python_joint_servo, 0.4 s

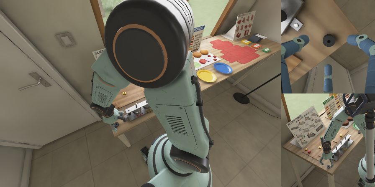R joints -35 19 128 -9 28 -60, 294 216 62, 0 0 -100, -22 98 0, 80, tips 0 -48 147, 42 24 146, -41 24 146. Torso joints 289. Base. Head -30 55. Camera 34 174 670, 50 -29 -82, -50 -87 0
arm.servo_j([-0.615, 0.323, 2.235, -0.159, 0.490, -1.039])
arm.gripper.move(0.080)
arm.move_thumb(0.000, -0.048, 0.147)
arm.move_index(0.042, 0.024, 0.146)
arm.move_middle(-0.041, 0.024, 0.146)
torso.move(0.289)
base.move(0.000, 0.000, 0.000)
head.move(-0.524, 0.955)

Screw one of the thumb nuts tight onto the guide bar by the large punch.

arm.servo_j([-0.618, 0.339, 2.236, -0.165, 0.473, -1.030])
arm.gripper.move(0.053)
arm.move_thumb(0.000, -0.033, 0.147)
arm.move_index(0.030, 0.017, 0.147)
arm.move_middle(-0.030, 0.017, 0.146)
